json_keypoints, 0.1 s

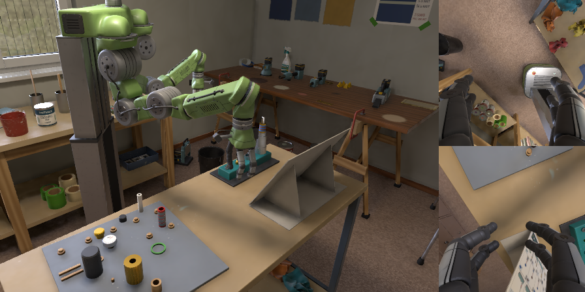R 493 -476 239, 1 0 -100, -30 95 0, 48, tips 19 -32 147, 18 32 146, -18 32 147, -18 -32 147. L 345 400 168, 0 0 -100, 0 -100 0, 126, tips 18 74 147, 18 -74 147, -18 -74 147, -18 74 147. Base. Camera 377 -1351 751, 5 90 -44, 100 -4 2
{"right": {"points": [492.4, -476.5, 359.2, 503.5, -508.5, 239.2, 483.3, -443.7, 239.3], "thumb": [18.5, -32.1, 146.6], "index": [18.4, 31.8, 146.4], "middle": [-18.4, 31.6, 146.6], "ring": [-18.4, -31.7, 146.7]}, "left": {"points": [345.2, 400.6, 287.5, 345.1, 327.4, 167.6, 345.1, 473.5, 167.4], "thumb": [18.4, 74.0, 146.6], "index": [18.4, -74.1, 146.5], "middle": [-18.4, -74.1, 146.5], "ring": [-18.4, 74.1, 146.5]}, "base": [0.0, 0.0, 0.000]}

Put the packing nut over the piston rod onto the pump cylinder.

{"right": {"points": [450.5, -522.5, 343.4, 465.3, -553.5, 223.5, 435.7, -492.4, 223.3], "thumb": [18.5, -32.2, 146.5], "index": [18.4, 31.9, 146.3], "middle": [-18.4, 31.6, 146.5], "ring": [-18.4, -31.8, 146.6]}, "left": {"points": [345.4, 400.3, 287.7, 345.1, 327.2, 167.7, 345.2, 473.3, 167.6]}}
